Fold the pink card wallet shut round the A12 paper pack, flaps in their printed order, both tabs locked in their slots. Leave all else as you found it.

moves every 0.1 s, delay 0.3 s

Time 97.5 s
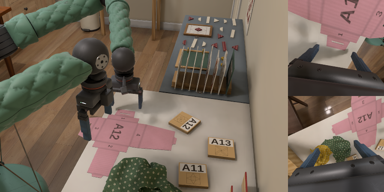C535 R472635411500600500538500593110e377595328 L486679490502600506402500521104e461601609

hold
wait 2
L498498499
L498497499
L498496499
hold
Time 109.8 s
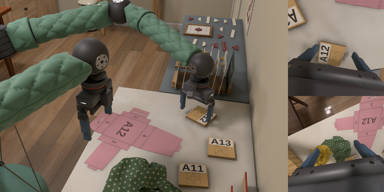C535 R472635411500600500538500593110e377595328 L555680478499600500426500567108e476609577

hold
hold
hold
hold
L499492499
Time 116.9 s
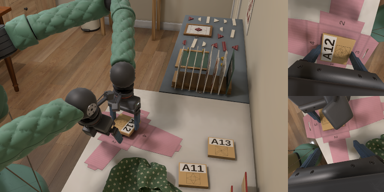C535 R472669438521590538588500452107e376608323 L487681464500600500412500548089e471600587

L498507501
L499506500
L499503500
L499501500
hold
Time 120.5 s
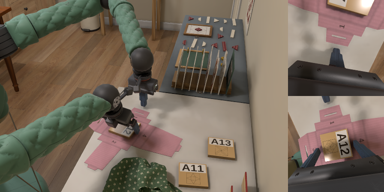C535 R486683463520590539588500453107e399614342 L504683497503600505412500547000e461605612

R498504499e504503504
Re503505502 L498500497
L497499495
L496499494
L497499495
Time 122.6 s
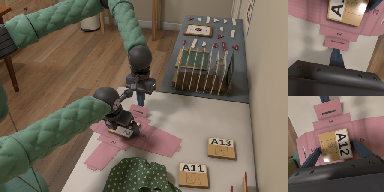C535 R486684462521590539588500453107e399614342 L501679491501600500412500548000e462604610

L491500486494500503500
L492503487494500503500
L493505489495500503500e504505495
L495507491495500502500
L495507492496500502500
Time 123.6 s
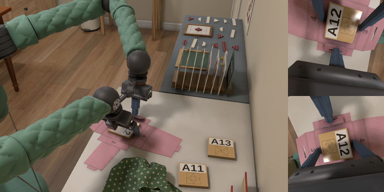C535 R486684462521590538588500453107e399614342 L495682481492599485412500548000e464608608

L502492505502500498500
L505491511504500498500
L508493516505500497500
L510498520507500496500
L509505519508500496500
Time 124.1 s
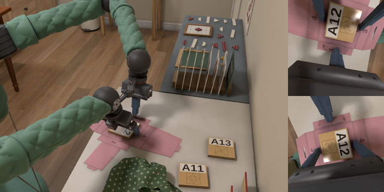C535 R486684462521590538588500453107e399614342 L496680481493599486412500548000e463607609

L506512512507500496500e504499492
L502515505506500497500e506500490
L498512498e507502488
L496508494
L495503493
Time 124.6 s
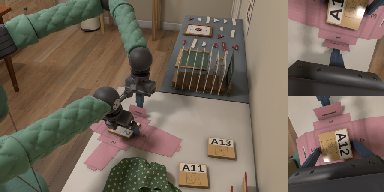C535 R486684462521590538588500453107e399614342 L500682490498600497412500548000e462606610

L495500492
L496499493
L496499494
L497499496
L497499497
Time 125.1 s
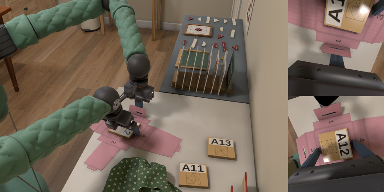C535 R486684462521590538588500453107e399614342 L499686488500600500412500548000e464606607

L498499498
L498499498
hold
hold
L498497497
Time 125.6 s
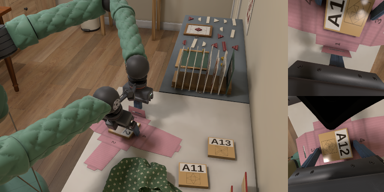C535 R486684462521590538588500453107e399614342 L498686486500600500412500548000e465606606

L497495497
L497493496
L497493496
L497492496
L496492495
L496491494497500501500
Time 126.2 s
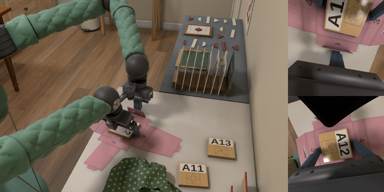C535 R486684462521590538588500453107e399614342 L498684486500600501412500548000e465605605

L495491492495500502500
L494493490494500503500
L493494489495500503500e503503496
L493497489495500503500e503503496
L493498488494500503500e503505497
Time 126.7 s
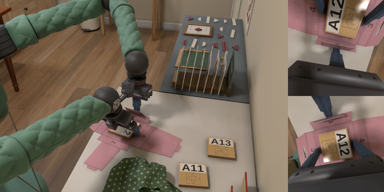C535 R486684462521590539588500453107e399614342 L497681484498600497412500548000e465605605

L495500491
L496499495498500501500
L498499498499500500500
hold
hold
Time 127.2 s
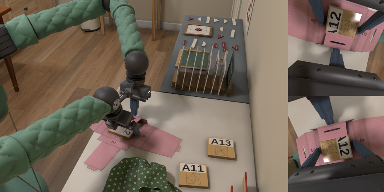C535 R486684462521590539588500453107e399614342 L495681479494599489412500548000e465606605

L506493513503500498500
R499504501 L513488525505500497500
R498496500 L511486523501500500500
R497488497500501500490 L505487512495500503516
R493481490499507502500 L501487504491500505500e495506511
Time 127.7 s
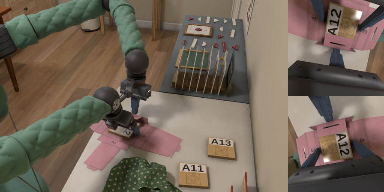C535 R486684462521590539588500453107e399614342 L496679482496599491412500548000e464606606

R488479484499513504480 L499485501491500505536
R485484482498516505500 L498486499493500503500
R486492481498518505491 L498489498495500502520
R487496481498518505500 L498491497496500502500
R487497481498518506490 L498492497496500502519
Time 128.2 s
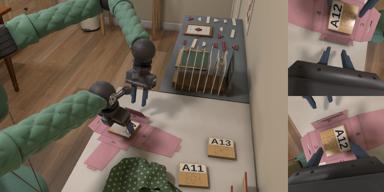C535 R483678458522591535582503443087e396609340 L499673487490598481412500548036e460607615

R486497482498518506500 L497492496496500502500
R486497482498517505490e492489496 L497492496497500502520
R485496482499517505500e492489497 L496491495496500502500
R485496481499518506490 L494491492494500503513
R486496482498518506500 L492492487492500504500
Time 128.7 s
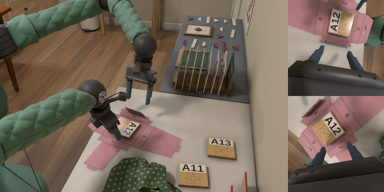C535 R475676448522595524556507418058e389600335 L498669486486595473412500548093e459609617

R486496482498517506491 L490493482491500505500
R486496482498517505500 L488499479490500506500e506510494
R485497481498518506490 L487505477489500506500e507514493
R485496482498518506500 L487515478490500505500e508515491
R485496482498518506490 L489523481493500503500
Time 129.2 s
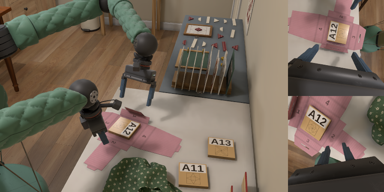C535 R468675439519597515527509404039e383594332 L494666479479589461412500548106e459612618

R485496482498517505500 L491523486495500502500
R485497482498517505491 L493519490497500502500
R485497482498518506500 L495514493498500501500
R485498482498518506496e494495498 L497509495
R485500483498517506500e495496498 L498504498499500500500
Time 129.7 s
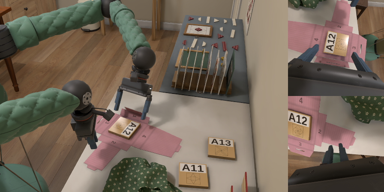C535 R462674431513599508498508400011e378590330 L490675470473583451412500548106e461617616

R485502483498517505495e495498497
R486508484499516505500e497503497
R487513485499515505500
R490513488499511504500
R493510492499508502500
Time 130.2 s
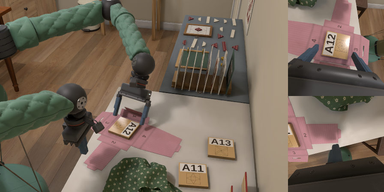C535 R455674422505600502467503406000e373587328 L489679469473582449412500548106e462620615

R496505497499504501500
hold
R499498500
hold
hold
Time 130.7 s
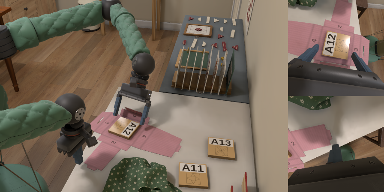C535 R451680418500600500452500412000e371588327 L489679469473582449412500548106e462620615

hold
R499505500 L498505497
R500511501 L497510495
R500513501 L497511496
R500509501 L498507498e504502494
R499506501 L498505500
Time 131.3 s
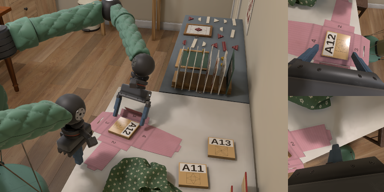C535 R451682418499600500453500412000e372589327 L489681468473582449412500548106e463621614

R499504501 L499503500
R499503500 L499503500
R500502500 L499503499
hold
L499503499
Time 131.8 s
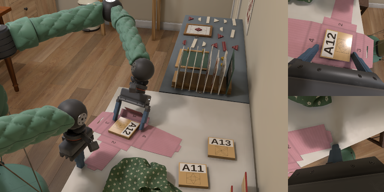C535 R452686418500600500453500412000e374590327 L488684468473582449412500548106e463622614

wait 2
R501501501 L499504499
R502500503
R502500504
R502500504
hold
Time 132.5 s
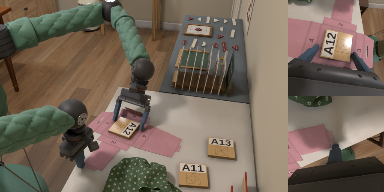C535 R452686419499600500453499412000e375591327 L488684468472582449412500548106e463622614

hold
R500498502
R500495502
R500491502
R500487502
R500484503
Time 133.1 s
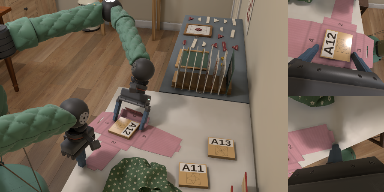C535 R453686420499600499452499412000e376591328 L489684468472581449412500548106e463622614

R501481505
R502477507e502491506
R504475509
R505473512
R506475513
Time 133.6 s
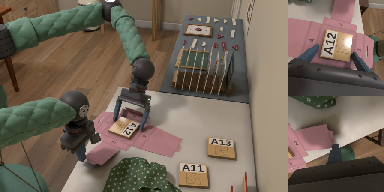C535 R453679421499600499452499412000e375588329 L489684468472582449412500548106e463622614

R505483510
R502493505
hold
hold
R497499495
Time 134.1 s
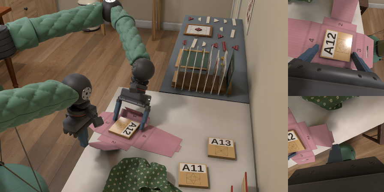C535 R456668425499600499452499412000e376582333 L489684468472581449412500548106e463622614

R496498489501500500530
R500500487
R507504490500500500540
R514511495500500500537
R516516498e516510507
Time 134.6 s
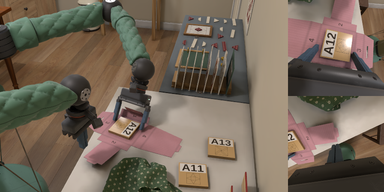C535 R455668423499600500453500412012e375583331 L489684468472581449412500548106e463622614

R514520498
R510522499
R505522500
R501518501
R500512502
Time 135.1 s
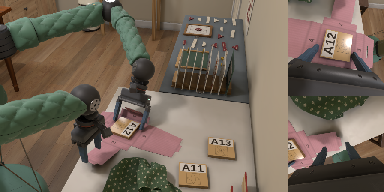C535 R462676421499600500452500412060e378586332 L489684468472581449412500548106e463622614

R501507503
R502503504
R502503505
R502503506
R502502506
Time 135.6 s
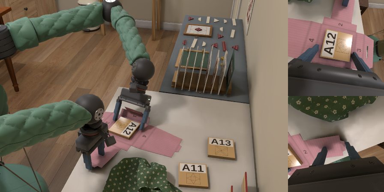C535 R464683422499600500452500412060e382591333 L489684468472582449412500548106e463622614

R501500505497499501500
R500497502494500502500
R501497503495500502500
R502498504
R502499505
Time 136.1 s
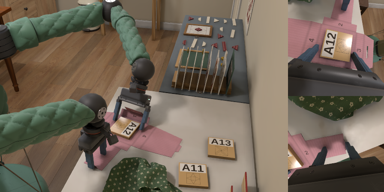C535 R465685424498600497453496412060e385591335 L489684468472582449412500548106e463622614

R502499505
R501500503501500499500
R500500501502500499500
hold
hold
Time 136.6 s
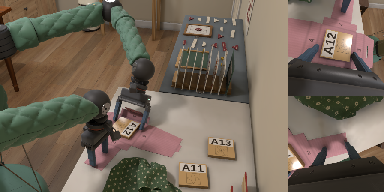C535 R466685426496600494453493412060e388589339 L489684468472582449412500548106e463622614

hold
hold
hold
R498500499
hold
hold
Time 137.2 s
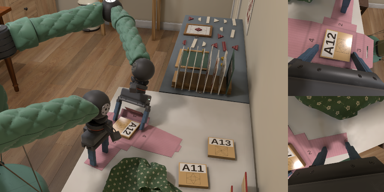C535 R466685426497600495453495412059e388590339 L489684468472582449412500548106e463622614

hold
R498493498501500500500e500499501
R496487495502500499460
R493482488503500498460
R489482481503500498460
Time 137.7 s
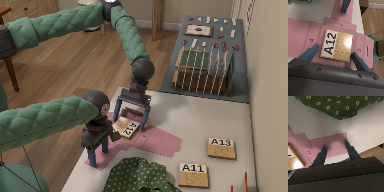C535 R466685426497600496453495412060e388590338 L489684468472582449412500548106e463622614

R487487475
R486495474501500500461
R489503479
R493509487
R497515497
